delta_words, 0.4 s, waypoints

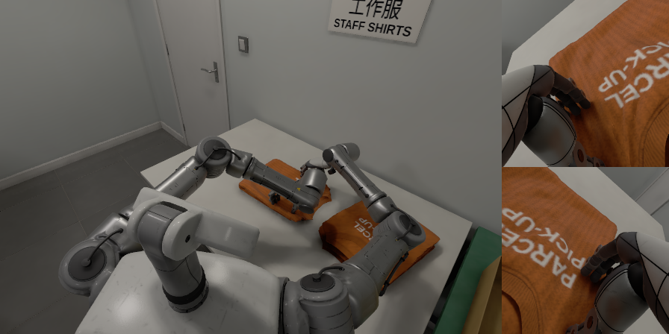R 266 755 826, -1 100 1, -72 -1 69, 69, tips 12 8 134, 25 94 135, 6 94 135, -11 95 131. L 130 755 685, -1 100 1, 72 1 -69, 69, tips 12 -8 134, 25 -94 135, 6 -94 135, -12 -95 131. Base. Camera 792, -1 63 78, 100 2 0

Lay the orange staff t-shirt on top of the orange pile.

R down 3 open 1t499500500i500500500m500500500r500500500 L down 3 tipaway 0 open 1t500500500i500501500m500501500r500500500 B500500500
